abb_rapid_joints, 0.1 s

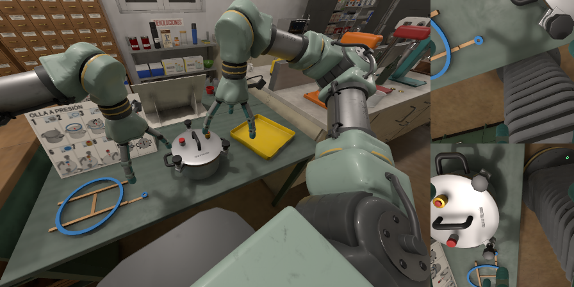R joints 115 58 -87 119 -114 131 57, 384 -282 295, -1 0 -100, -76 65 1, 142, tips 0 -82 147, 71 41 147, -71 41 147. L joints 105 12 -89 95 -112 114 -44, 454 -10 242, 0 0 -100, 0 -100 0, 142, tips 0 82 147, 71 -41 147, -71 -41 147. Torso joints 336. Base. Head -32 44. Camera 96 -45 574, 60 -38 -70, -53 -84 0
T_ROB_R: MoveAbsJ [115.0,57.9,-87.2,118.9,-113.7,130.9,56.9], vmax, fine, tool0;
T_ROB_R: g_MoveTo 142.1;
T_ROB_R: Set_thumb [0.0,-81.8,146.7];
T_ROB_R: Set_index [70.7,40.8,146.7];
T_ROB_R: Set_middle [-70.7,40.8,146.7];
T_ROB_L: MoveAbsJ [105.4,11.9,-88.6,95.1,-112.2,114.0,-43.9], vmax, fine, tool0;
T_ROB_L: g_MoveTo 142.1;
T_ROB_L: Set_thumb [0.0,82.0,146.6];
T_ROB_L: Set_index [71.1,-41.0,146.5];
T_ROB_L: Set_middle [-71.1,-41.0,146.5];
Set_torso [335.9];
Set_base [0.0,0.0,0.0];
Set_head [-32.3,44.3];

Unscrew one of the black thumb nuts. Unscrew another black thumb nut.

T_ROB_R: MoveAbsJ [115.1,58.0,-87.0,119.3,-113.6,131.0,57.1], vmax, fine, tool0;
T_ROB_L: MoveAbsJ [105.5,12.1,-88.5,95.6,-112.2,114.1,-43.5], vmax, fine, tool0;
Set_base [32.0,-46.6,-2.7];
